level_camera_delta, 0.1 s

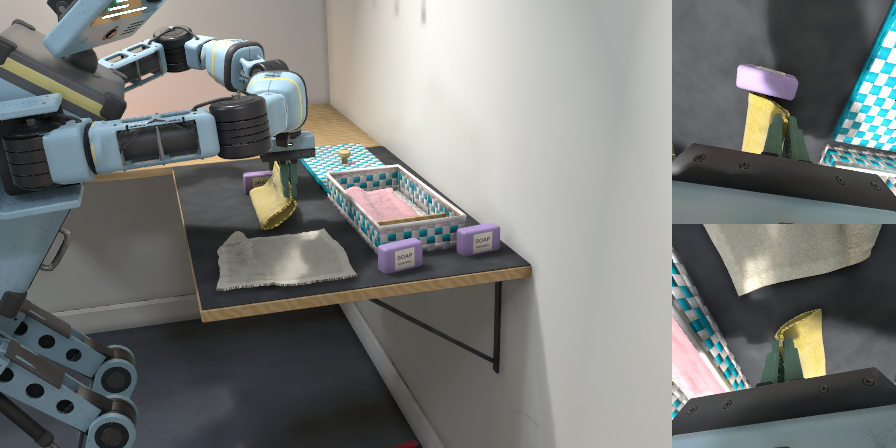R -119 513 1673, 0 100 0, -98 0 -22, 4. L -164 513 1885, -1 100 0, 98 1 21, 7. Base. Camera 590, -1 33 94, 100 4 0

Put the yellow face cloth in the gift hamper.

R499496500500500500496 L499496500500500500501 B500500500
